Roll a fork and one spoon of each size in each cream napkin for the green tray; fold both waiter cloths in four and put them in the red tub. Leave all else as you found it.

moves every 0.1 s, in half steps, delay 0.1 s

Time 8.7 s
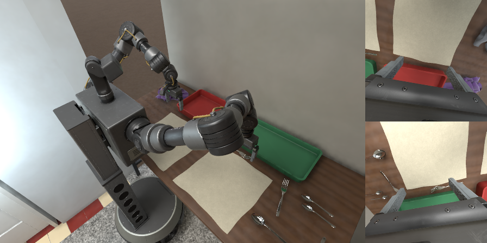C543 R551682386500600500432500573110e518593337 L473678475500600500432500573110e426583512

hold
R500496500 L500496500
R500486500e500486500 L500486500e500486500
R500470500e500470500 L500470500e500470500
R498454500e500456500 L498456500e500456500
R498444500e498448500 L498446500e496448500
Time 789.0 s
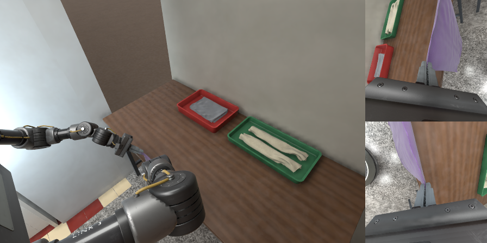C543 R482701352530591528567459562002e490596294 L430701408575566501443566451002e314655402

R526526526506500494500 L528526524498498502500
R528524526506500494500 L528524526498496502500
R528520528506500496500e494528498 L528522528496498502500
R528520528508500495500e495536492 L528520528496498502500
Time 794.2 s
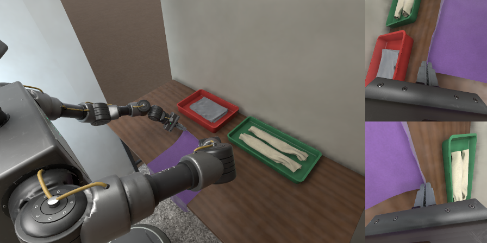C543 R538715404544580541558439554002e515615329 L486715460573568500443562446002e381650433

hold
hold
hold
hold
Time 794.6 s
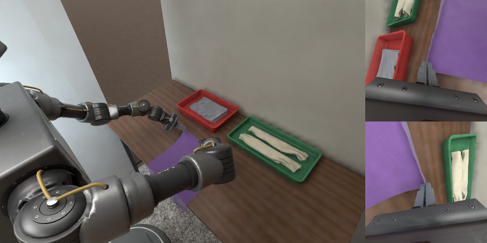C543 R538714404544579541558439554002e515615329 L486715460573568500443562446002e381650433

hold
hold
hold
hold
hold
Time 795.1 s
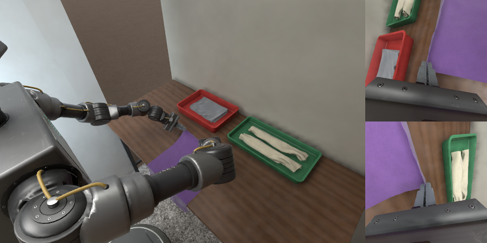C543 R538714404544580541558439554002e515615329 L486715460573568500443562446002e381650433

hold
hold
R502498504 L502496504
R507494508502500498500 L507494508502500498500
R515490515504500496500 L515490513
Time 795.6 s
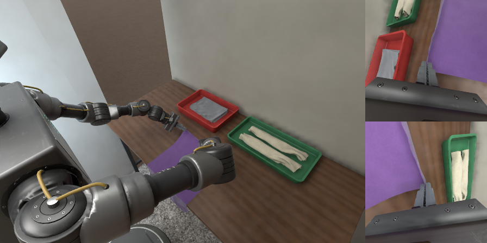C543 R538714404544580541558439554002e515615329 L486714460573568500443562446002e381650433

R521486518506500494500 L519488519504500496500
R526484524506500494500 L526482524506500496500
R526482526506500494500 L526480524506500496500
R524478526506498494500 L526476522506500496500
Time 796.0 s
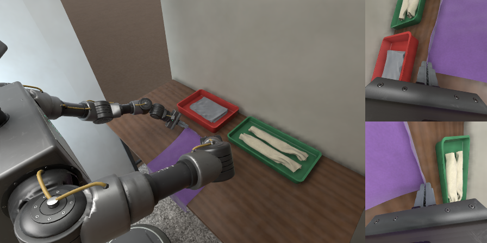C543 R542712407547577543556436552002e514615330 L489712463575566502444564448002e385648434

R522474522506498494500 L522474522506500494500
R520470521506500496500 L520472521
R519468517506500496500 L519468519504500494500
R519466517504500496500 L519466519504500496500
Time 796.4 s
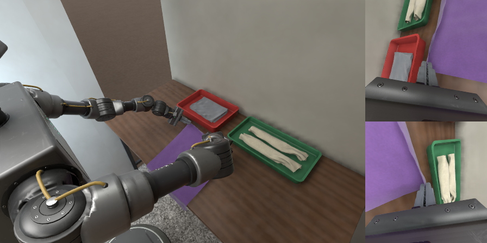C543 R546707412549574546554432550002e514614332 L494707468577563504447568450002e388645435

R521466516504500496500 L517468517506500496500
R519466519504500496500 L519464519506500496500
R517468517504500496500 L517466517504498496500
R515464517504500496500 L517464515504498496500
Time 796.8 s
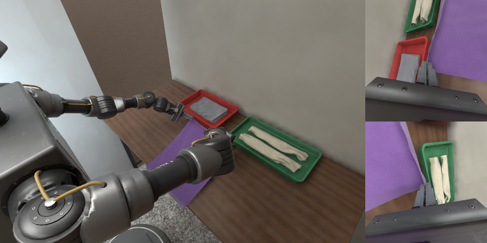C543 R550701415551571548552430549002e514611332 L498701471579561506449571452002e391642436

R515464515 L515464513504500496500
R513462511504500498500 L513462511504500496500
R511462509504500496500 L511462511504500496500
R511460509 L509462509
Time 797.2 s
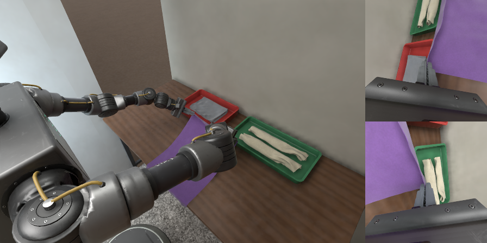C543 R553694418552569550550428547002e515607333 L500694474581559507451573454002e392640437

R509460509502500498500 L509458509502500496500
R509460509502500498500 L509458509502500498500
R509460509502500498500 L509460509502500498500e499484514
R509462507502500498500 L511462509504500498500
